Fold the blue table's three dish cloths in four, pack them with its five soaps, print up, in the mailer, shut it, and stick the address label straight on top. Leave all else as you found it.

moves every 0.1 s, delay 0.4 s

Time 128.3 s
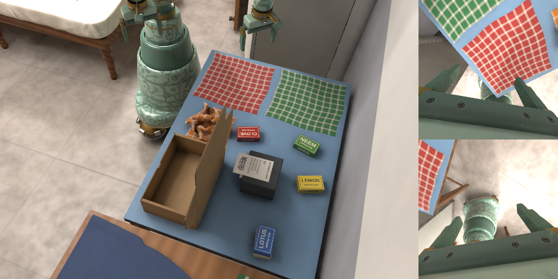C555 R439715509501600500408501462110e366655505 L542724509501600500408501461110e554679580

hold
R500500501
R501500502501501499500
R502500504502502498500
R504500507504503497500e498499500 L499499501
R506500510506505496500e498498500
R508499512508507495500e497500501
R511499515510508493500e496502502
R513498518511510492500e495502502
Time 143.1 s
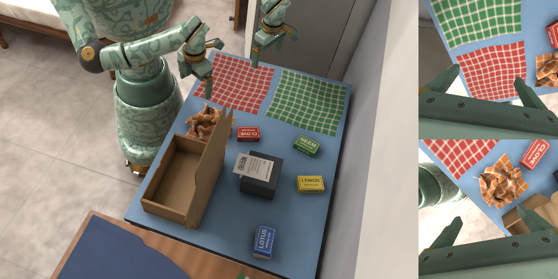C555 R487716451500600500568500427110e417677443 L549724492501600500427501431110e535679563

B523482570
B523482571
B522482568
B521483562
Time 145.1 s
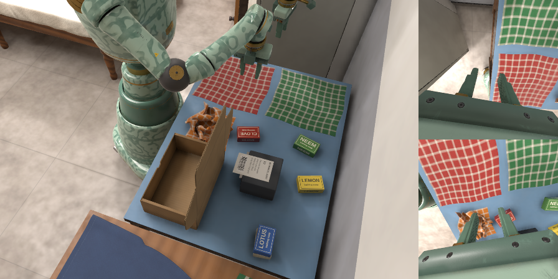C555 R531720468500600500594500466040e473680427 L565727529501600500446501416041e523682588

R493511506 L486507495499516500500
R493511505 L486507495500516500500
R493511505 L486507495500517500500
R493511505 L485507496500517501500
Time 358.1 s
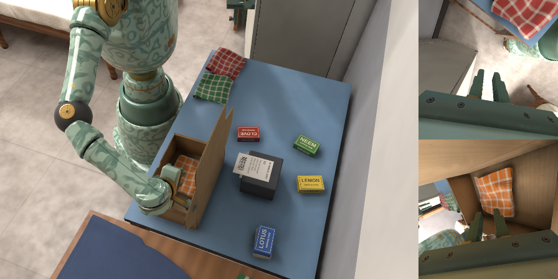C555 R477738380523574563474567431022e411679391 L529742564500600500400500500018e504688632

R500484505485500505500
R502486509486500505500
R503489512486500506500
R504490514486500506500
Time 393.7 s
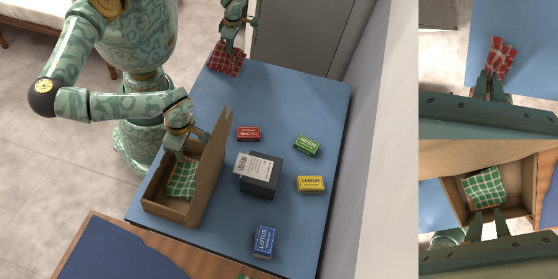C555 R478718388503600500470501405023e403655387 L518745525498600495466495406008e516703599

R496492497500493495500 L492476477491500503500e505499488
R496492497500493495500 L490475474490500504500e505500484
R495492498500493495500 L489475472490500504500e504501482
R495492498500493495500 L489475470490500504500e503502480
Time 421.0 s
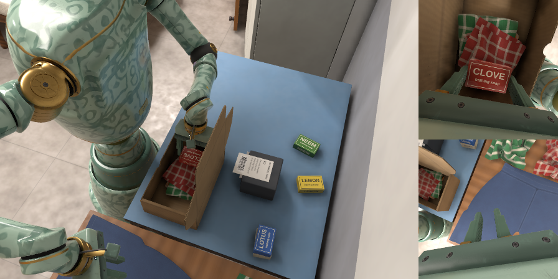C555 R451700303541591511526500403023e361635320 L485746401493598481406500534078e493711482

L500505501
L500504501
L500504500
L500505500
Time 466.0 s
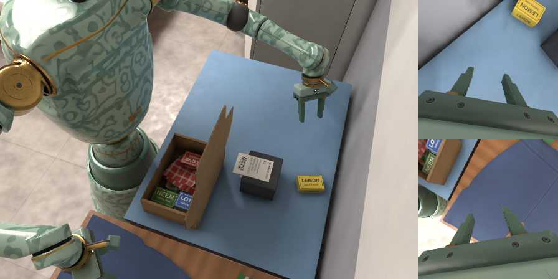C555 R439715309524597511542500409057e355655317 L585743439512591461405500470058e520689504

B501509454
B501511443
B501512437
B500512439
B500510447
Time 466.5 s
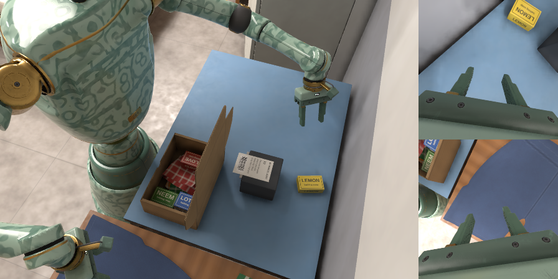C555 R431715309524597510536500407057e346655323 L585744430509591461403500476058e526689496

B500507461
B501504478
hold
hold
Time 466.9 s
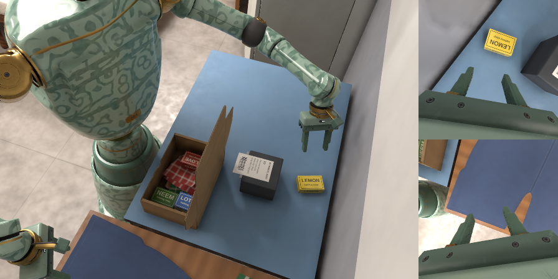C555 R409715311526597505519500402057e327655340 L582744402502591460400500494058e536689478

hold
hold
hold
hold
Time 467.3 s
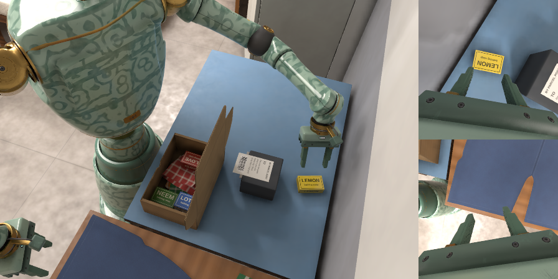C555 R402715312526596503513500401057e324655344 L580744393500592460400500500058e538689473

L500501500500500500537
L500502499
L499504497
L499506496
L500508497
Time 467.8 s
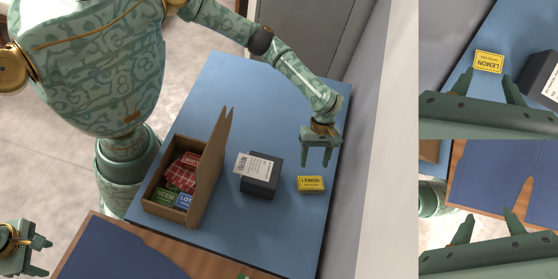C555 R402715312526597503513500401057e324655344 L580744393500591460400500500058e538689474

L500508497
L500508496
L500508495
L500510495
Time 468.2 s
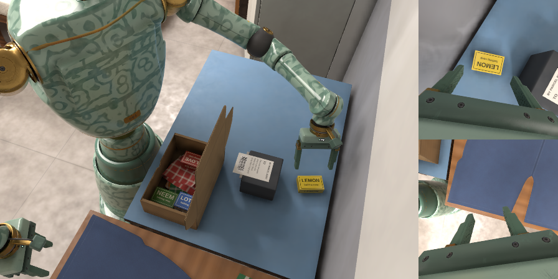C555 R402715312526597503513500401057e324655344 L580746392499591460400499500095e537690471

L499512494
L500513494
L500514494
L500514494500499499500
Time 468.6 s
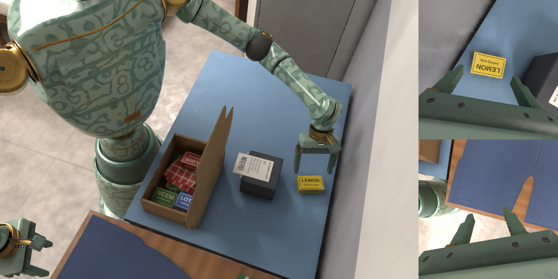C555 R402715312526597503513500401057e324655344 L580749390499592460400499500095e536690469

L500513494
L500509496
L500505497
L500503499
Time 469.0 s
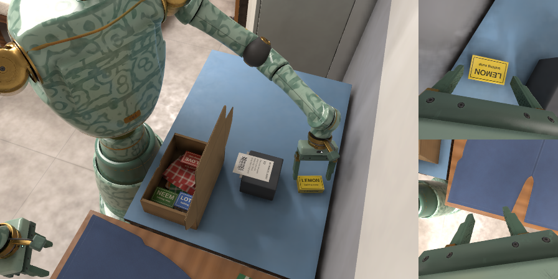C555 R402715312526597503513500401057e324655344 L580756387499592460400499500095e534692463

hold
hold
hold
L500499500500500500497
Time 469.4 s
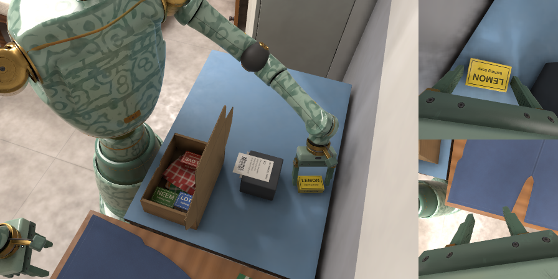C555 R402715312526597503513500401057e324655344 L580760385500592460400500499095e532693460

hold
L500499500500500500497
L500500501500500500497
L499500501500500500497
L499500500500500500497
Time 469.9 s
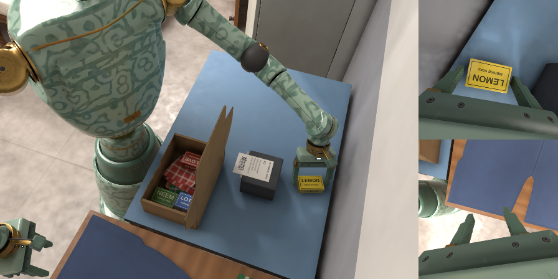C555 R402715312526597503513500401057e324655344 L580760385500592460400500499092e532693459

L500499500500500500497
L500499500499500500497
L500499501499500500497
L500500501500500500497
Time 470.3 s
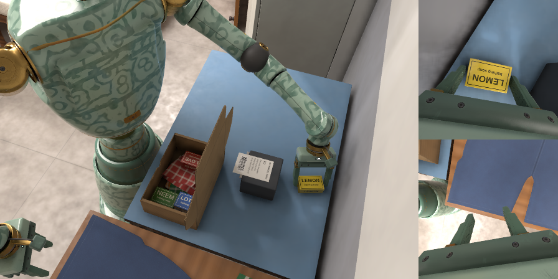C555 R402715312526597503513500401057e324655344 L580760385500592460400500499086e532693459

L500500500500500500497
L499499500500500500497
L500499500500500500497
hold
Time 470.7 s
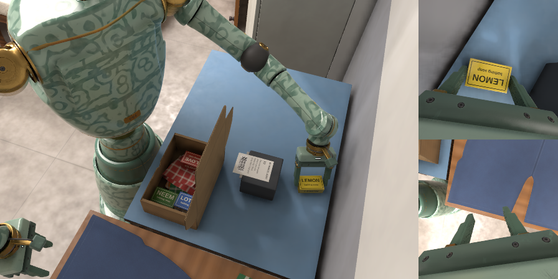C555 R402715312526597503513500401057e324655344 L580760385500591459400500499080e532693460

L500499500500500500497
hold
hold
hold
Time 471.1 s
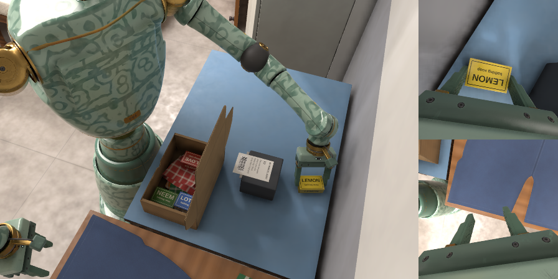C555 R402715312526597503513500401057e324655344 L580760385500591459400500499078e532693460

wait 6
L499496501
L499493503
L500488505
L500483506
L500479507
L499478508500501500500
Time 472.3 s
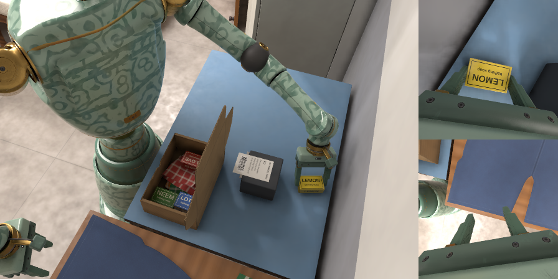C555 R402715312526597503513500401057e324655344 L580759385500591459400500499078e533693461

L499478511500503500500
L499478514500505501500
L498477517500507501500
L497477520499509500500
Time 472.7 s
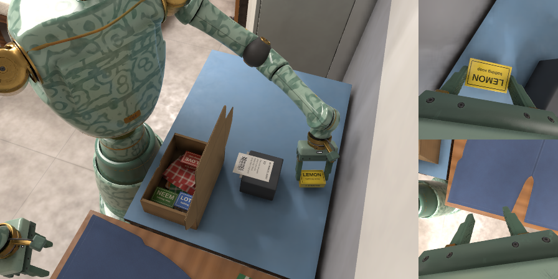C555 R402715312526597503513500401057e324655344 L580753388501591459400500499078e535692466

L497478522499510500500
L498479521500510500500
L498483515500508500500
L498489509500505501500
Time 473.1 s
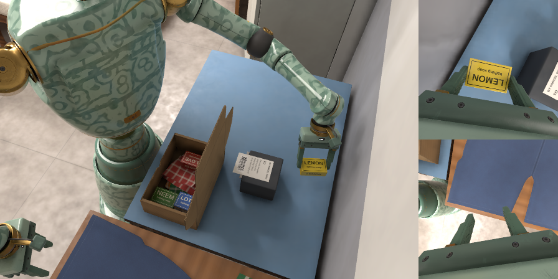C555 R402715312526597503513500401057e324655344 L579743393497591460400500506078e537689473

L499495505
hold
L500499500
hold
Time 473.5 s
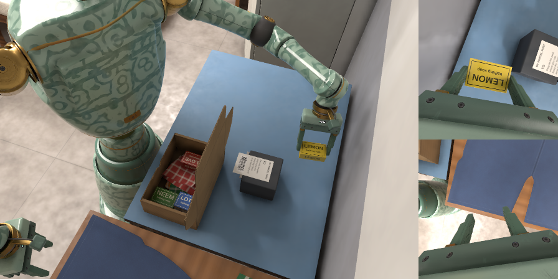C555 R402715312526597503513500401057e324655344 L578735402493591460402501519078e539686482

hold
B498496506
B494490516
B490482528
B486475539
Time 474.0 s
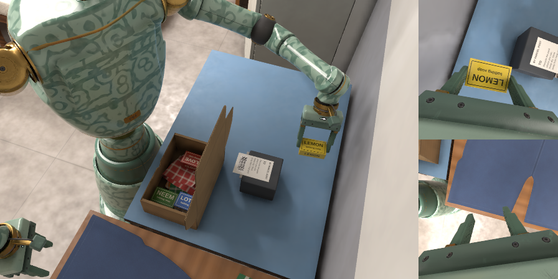C555 R402715312526597503513500401057e324655344 L578734403491591460402500521078e540685483

B483469548
B481464555
B480461560
B479459563
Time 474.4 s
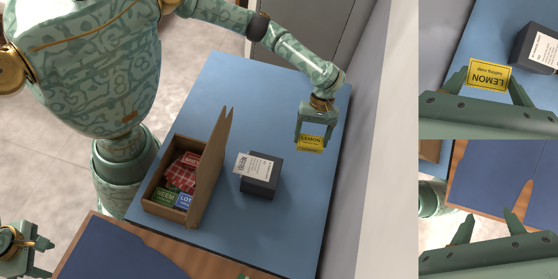C555 R404715311526597505518500402057e324655339 L576734409493591460401499517078e534685487

B479459564
B479460562
B480462558
B482466552
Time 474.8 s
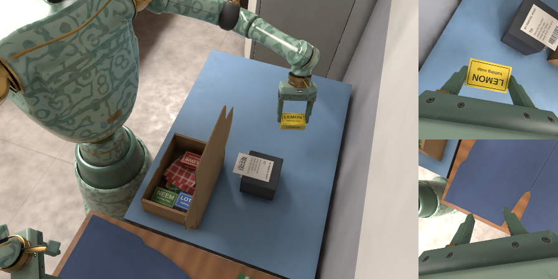C555 R411715307525597509533500406057e327655322 L564734432499591459400500500078e510685502

B485472544
B488478534
B491485524
B496492512
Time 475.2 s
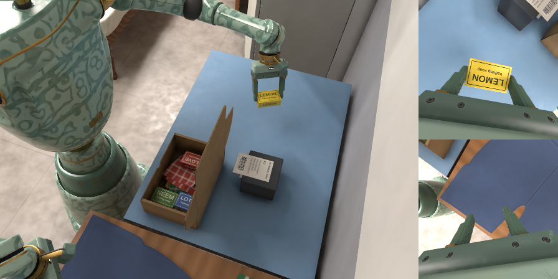C555 R419715304522597514552500415057e336655300 L544734458508591460402500480078e473685516

hold
hold
hold
hold
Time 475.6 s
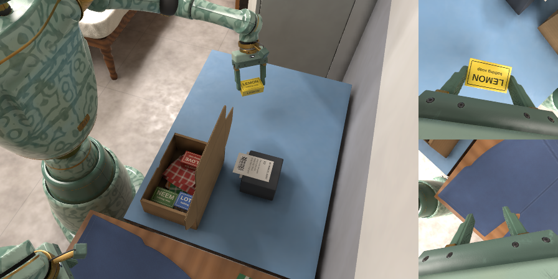C555 R424715303521597516560500420057e340655292 L533734468512591461404500471078e460685519

hold
hold
R500500500500500500497 L499499500
R502499501501499499500 L495499497500502500500
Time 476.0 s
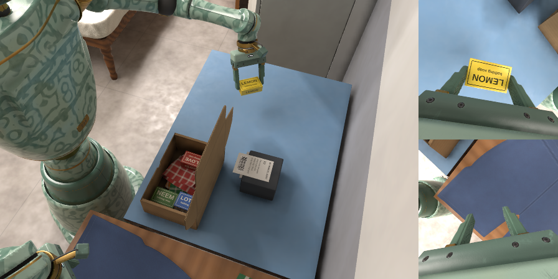C555 R424715303521597516560500420057e340655292 L533734468512591461404499470078e460685519

R505499502501498499497 L489499492500505500500
R510499504502497498500 L480499485500509500500
R515498506504496497497 L472498480500513500500
R516497506505496497500 L468498478500515500500
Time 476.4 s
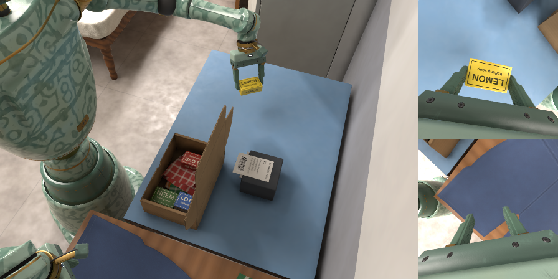C555 R424715303521597516560500420054e340655292 L533734468512591461404500471078e460685519

R517497506504495497497 L467498476500515500500
R518498506504495496500 L467498475500515500500
R518498506504495496497 L467498475500516500500
R517497507505495497500 L467498474499515500500
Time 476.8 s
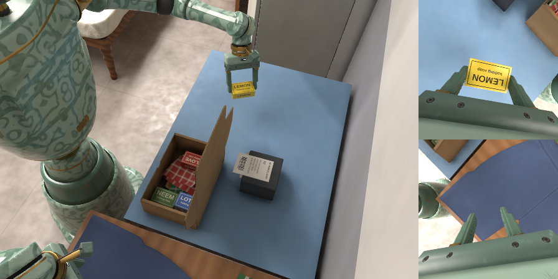C555 R429715305523595521564502423048e345659292 L523733461506591460401500486078e458686521

R517497507505495497497 L470498472499514501500
R517498506504495496500 L474498470500512501500
R518498506504495496497 L477497467500510500500
R517497506504496496500 L478497466500509500500
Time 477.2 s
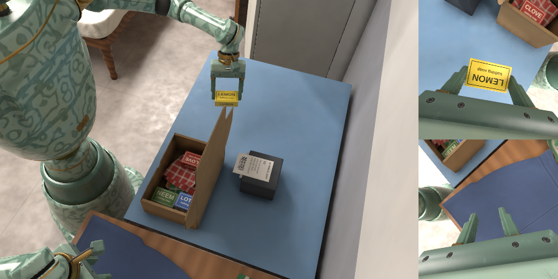C555 R437714307526592529570503429042e351663291 L509733450497591460400500509078e458688520

R517497506504496497497 L479498465500509500500
R517497506505495497500 L482499465500507500500
R517498507505495496496 L484499464499504500500
R517498507504495496500 L485499463
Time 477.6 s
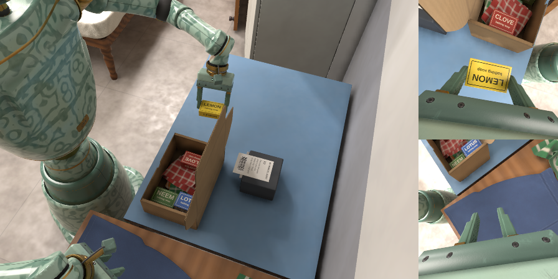C555 R445713310528588538576504435036e358667292 L498732436490591461403500526078e460690513

R517497507504495496500 L486500462
R517497506504495497500 L487501462500500500500e504507468
R517497506504495497500 L487500462e502506467
R517497506504495496500 L487500462e502504467
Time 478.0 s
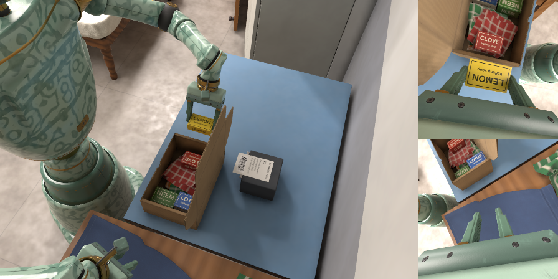C555 R452712313529584546580505441029e365671293 L490732420486591462406500534078e463692502

R516497506504495496500 L488501464e501503469
R516498506505496497500 L489505469e499504473
R517497507505496497500 L492509475e496505477
R517496507504495496500 L494516484e494508485
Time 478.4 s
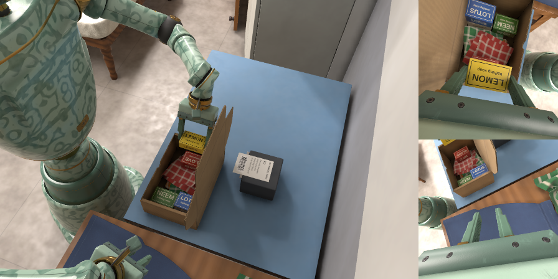C555 R459711315529580553585505447029e372673295 L485733405486591462406500534078e464695492

R517497507504495496500 L497521491e493510491
R517497507504495497500 L499523495e492511494
R517497506504495497500 L499522497
R515497506504496497500 L499516498
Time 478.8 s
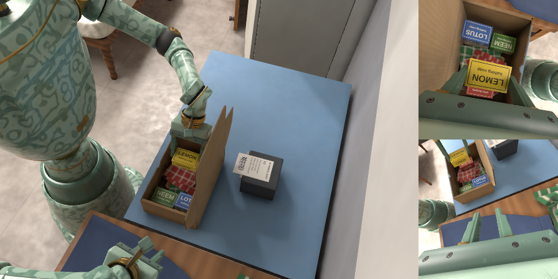C555 R467710318529574560588504453029e380676297 L481735391486591462406500534078e464696479

R514497506504496497500 L499510499
R511498504503497497500 L500504500
R507499503502498498500
hold
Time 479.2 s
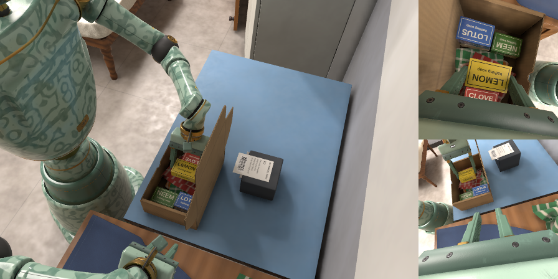C555 R475709321527568568592502462029e391677303 L480746388486591462406500534078e460701476

R500499500
hold
hold
hold
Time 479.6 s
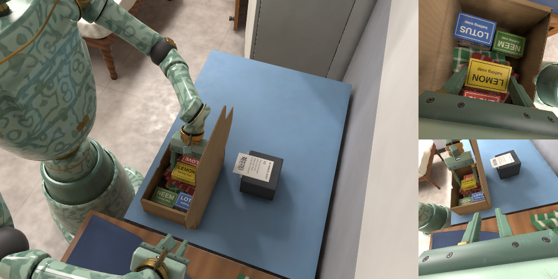C555 R480708322526564572594500466029e396677305 L480748388486591462406500534078e460702476

L499500500
L499502500
L500504500
L500504501
L499504501
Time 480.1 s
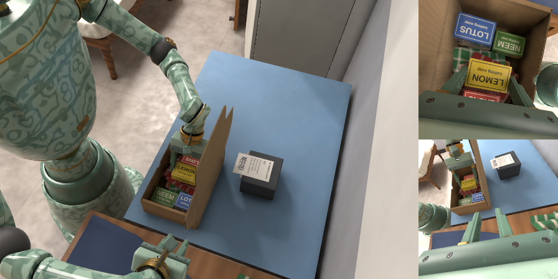C555 R480708322526564572594500466029e396677305 L480748388486591462406500534078e460702476

L499505500
L499505500
L500505500
L500504500
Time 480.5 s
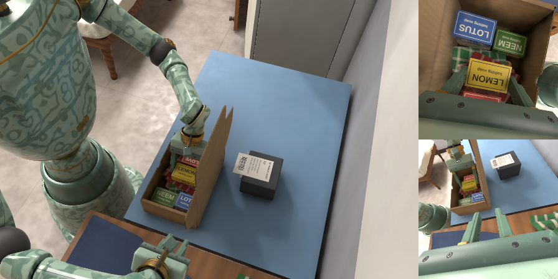C555 R480708322526564572594500466029e396677305 L480750388486591462406500534078e459702475

L500504500
L500505500
L499505500
L499505501
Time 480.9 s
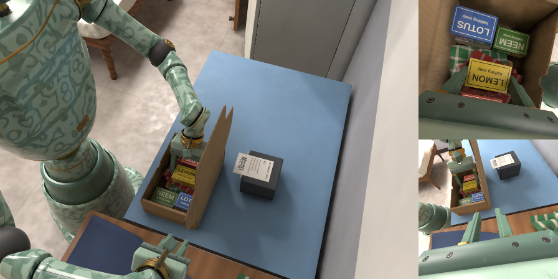C555 R480708322526564572594500466029e396677305 L480753388486591462406500534078e458703475

L499505501
L500499500
hold
hold
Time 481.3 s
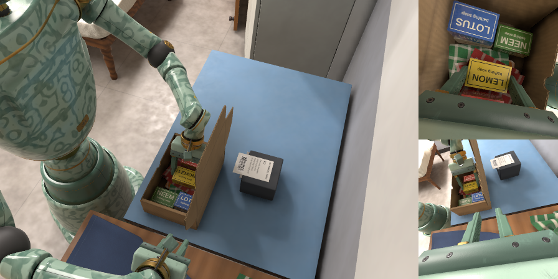C555 R480708322526564572594500466029e396677305 L480755388486591462406500535078e458704475

hold
hold
hold
L499500501500500500512
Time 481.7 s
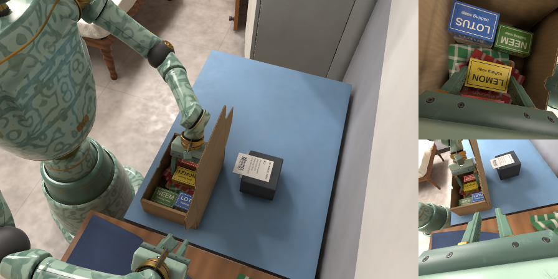C555 R480708322526564572594500465029e396677305 L480755388486591462406500534078e458704475

hold
L500500500
hold
hold
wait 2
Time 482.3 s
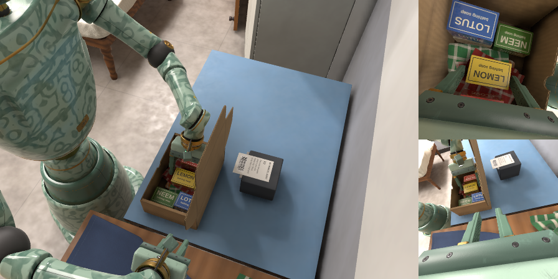C555 R480708322526564572594500466029e396677305 L480755388486591462406500534090e458704475

L499497501
L499494501
L500489501
L501484501
L501479502
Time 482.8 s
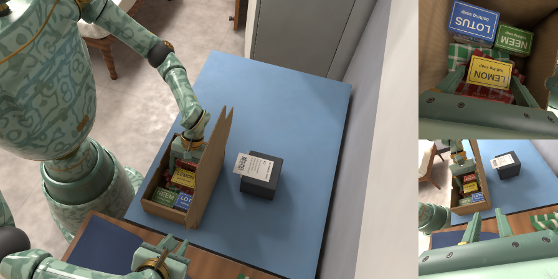C555 R480708322526564572594500466029e396677305 L480755388486591462406500534090e458704475

L500477503
L501475505
L502471508
L502469510
